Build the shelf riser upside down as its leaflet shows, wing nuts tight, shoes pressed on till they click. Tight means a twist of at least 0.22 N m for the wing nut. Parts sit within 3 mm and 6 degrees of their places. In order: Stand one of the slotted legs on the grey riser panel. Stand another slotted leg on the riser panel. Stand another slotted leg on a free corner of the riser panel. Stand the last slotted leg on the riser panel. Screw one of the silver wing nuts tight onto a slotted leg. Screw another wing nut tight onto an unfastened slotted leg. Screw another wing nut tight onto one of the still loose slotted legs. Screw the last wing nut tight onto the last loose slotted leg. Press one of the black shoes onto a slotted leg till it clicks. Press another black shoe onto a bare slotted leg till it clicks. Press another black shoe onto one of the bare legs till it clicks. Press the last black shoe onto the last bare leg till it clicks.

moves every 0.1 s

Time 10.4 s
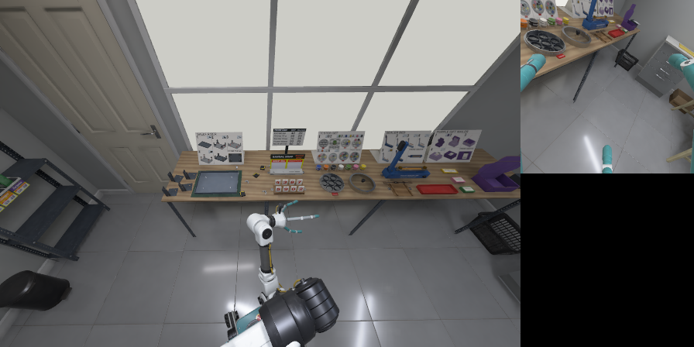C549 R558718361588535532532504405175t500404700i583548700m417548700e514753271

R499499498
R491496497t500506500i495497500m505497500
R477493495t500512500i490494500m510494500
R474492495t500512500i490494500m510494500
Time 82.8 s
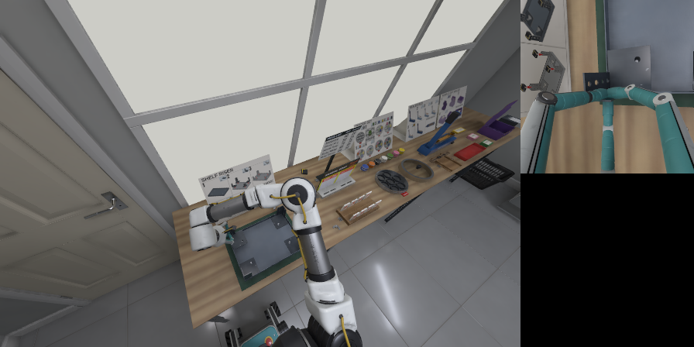C549 R459715333512591541488542410000t500496698i504502699m494505699e528609320

R496503500
R497501500
R499501499
R501502498500500501500
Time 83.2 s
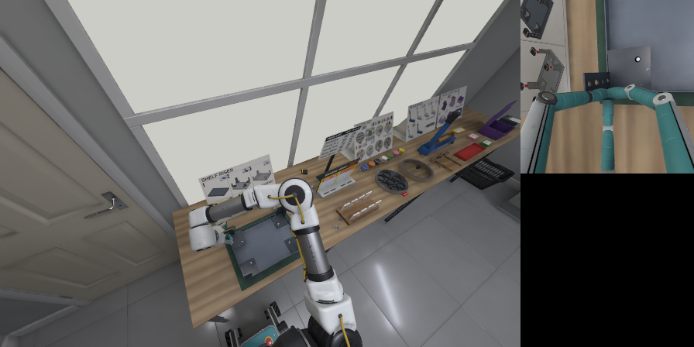C549 R458717334512591541488542410000t500496698i504502699m494505699e527610321

R502504498501500502500
R504507497502500505500
R505508497502500506500
R504505497
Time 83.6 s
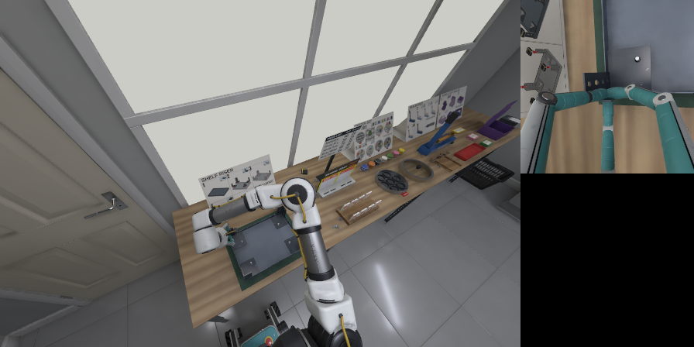C549 R459720333508590542486543411000t500496698i504502699m494505699e529611322

R502501498501500502500
hold
hold
hold
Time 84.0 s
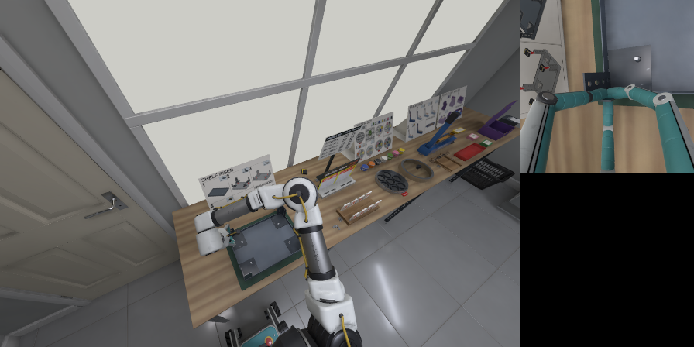C549 R459720333506590543485543411000t500496698i504502699m494505699e530611322

R499499499t500512495i485491493m515490493
Rt500501500i500500501m500500501
Rt500499500i501500500m499500500
Rt500499500i501501500m499500500
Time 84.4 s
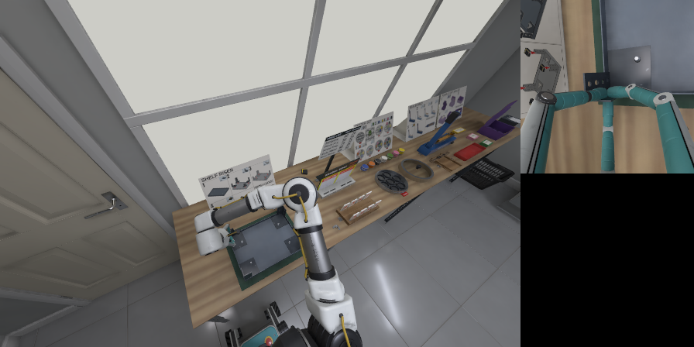C549 R459720333506590543485543411002t500494699i506503700m492506700e530611322

Rt500498499i501501499m499500499
Rt500498499i502501499m499501499
Rt500491500i508505500m493504500
Rt500489501m493503500
Rt500493501m496501500
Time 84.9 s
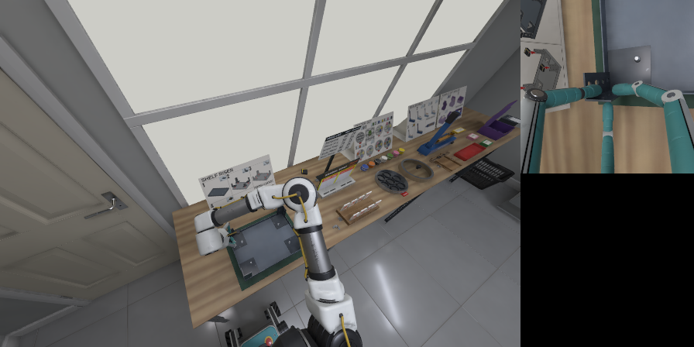C549 R459720333506590543485543411021t500483699i514508699m485509699e530611322

R500499498
R500490498
R500473498
R503462501500497500500t500494500i506504500m495503500e519484493
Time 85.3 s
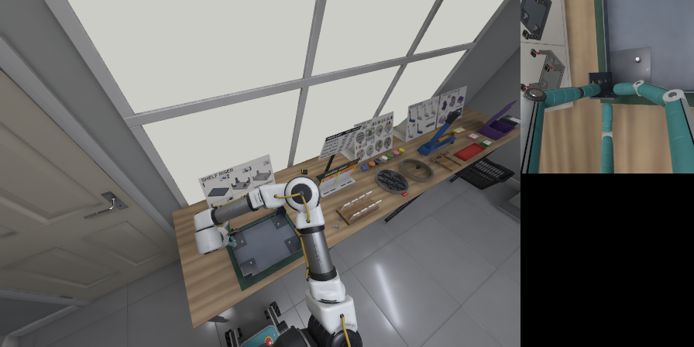C549 R460715333506590543485543411022t500483699i515508699m485509699e531609321

R508463506501491499500t500493500m494503500
R517474513502483497500i505503500
R526487520504474495500
R532496525506468494500
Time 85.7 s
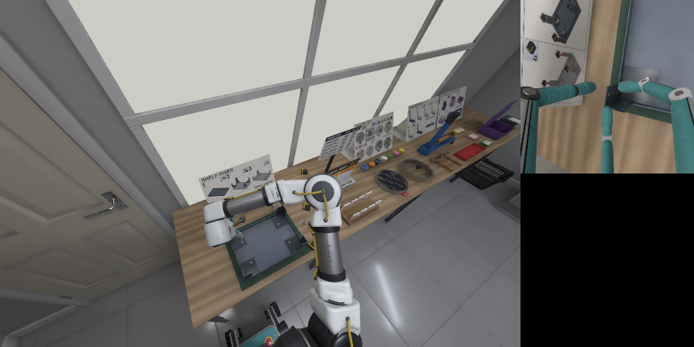C549 R466707339499589546509546412035t500476699i521512700m479512699e544605320

R535500528507465493500
R535501528508465492500e564512501
R535502528509465491500
R534502528508465490500e565528499
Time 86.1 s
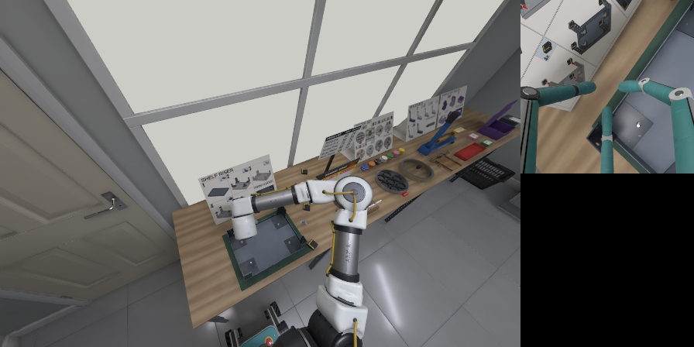C549 R477707350485585551550551430035t500476699i521512700m479512699e566609321

R534504528507465487500e566540501
R534506530505466485500e560545500
R533506530503467484500e551540496
R532507530501467483500e543536494
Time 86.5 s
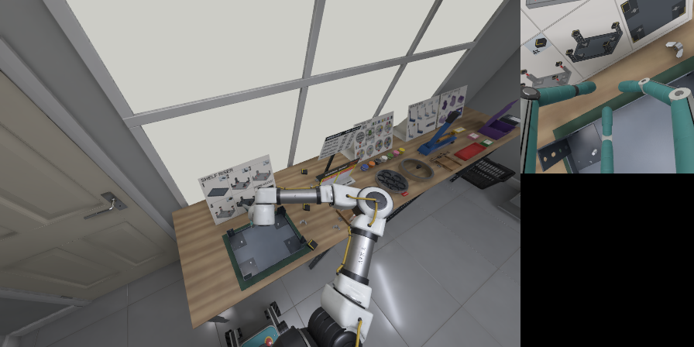C549 R489710361479585548582542461035t500476699i521512700m479512699e587623321

R531508529499467482500e531531495
R530510529496467481500
R529510529494468481500
R528511529491468482500
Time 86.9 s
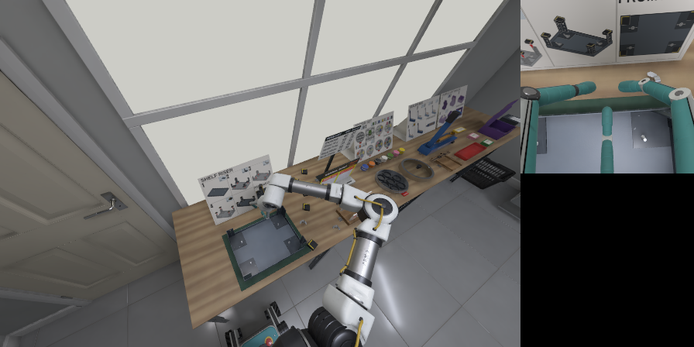C549 R500714371483592535598519496035t500476699i521512700m479512699e596632319

R527512528489469483500
R526512528488469484500
R526512528487468485500
R526513528487467487500
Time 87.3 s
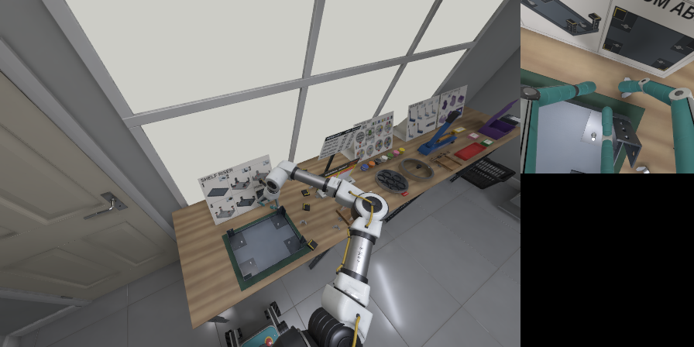C549 R509719380491598517596503529035t500476699i521512700m479512699e592635323

R526513528486467489500
R520511522488473492500e474508515
R511505511493484495500
hold
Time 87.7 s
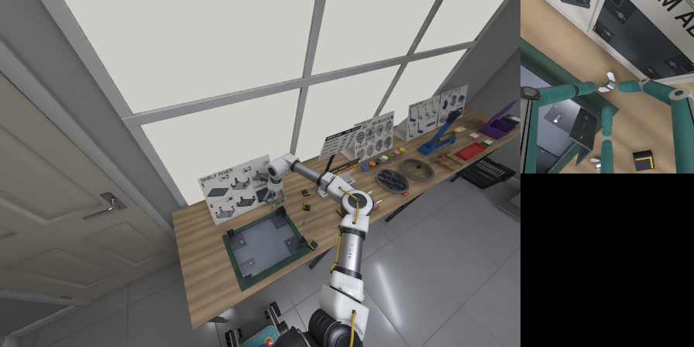C549 R518723387500600499581501559035t500476699i521512700m479512699e584638326

hold
R500498498
hold
hold
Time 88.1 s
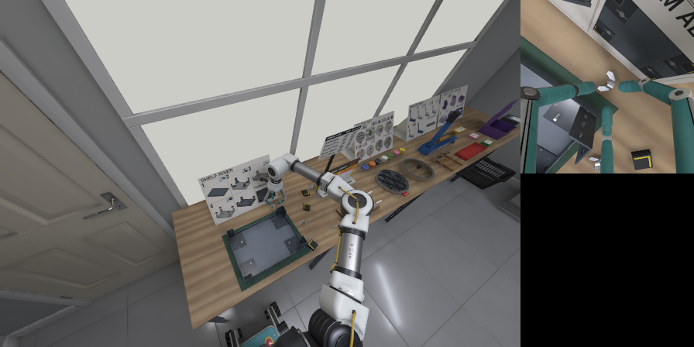C549 R518723387500600500580500559035t500476699i521512700m479512699e584637327

R503510502500501500500
R507521504500502500500
R508528505
R507526504
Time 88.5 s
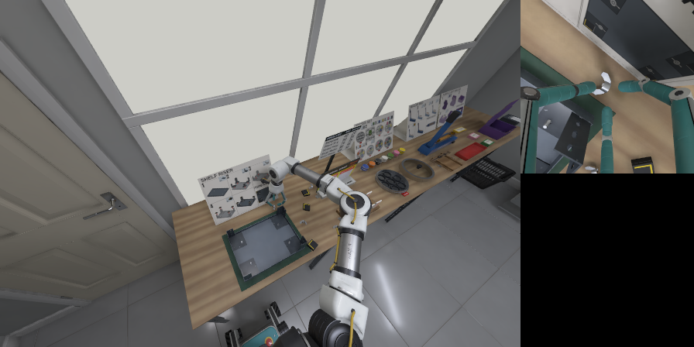C549 R520731388500600500581500558035t500476699i521512700m479512699e584640327

R504523502
R502519501
R502510501
R503501501
